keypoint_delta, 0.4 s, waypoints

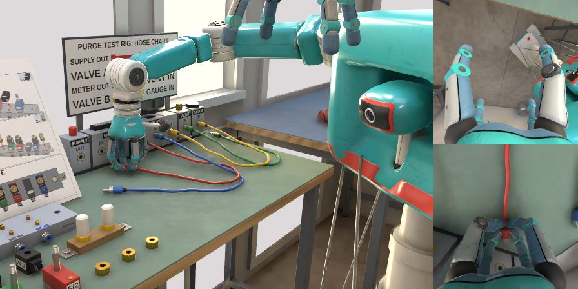R -192 378 982, -1 100 0, -83 -1 -56, 12, tips 0 -10 121, 9 0 120, 0 15 122, -15 0 122. L 83 35 493, 0 100 0, -31 0 95, 126, tips 0 73 123, 73 0 123, 0 -73 123, -73 0 123. Base. Camera 392, 1 31 95, 100 -3 0

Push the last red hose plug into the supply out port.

R478467467484499496499499520t500517489i476500482m500470480r530500479 L500500500500500500500500500 B500500500
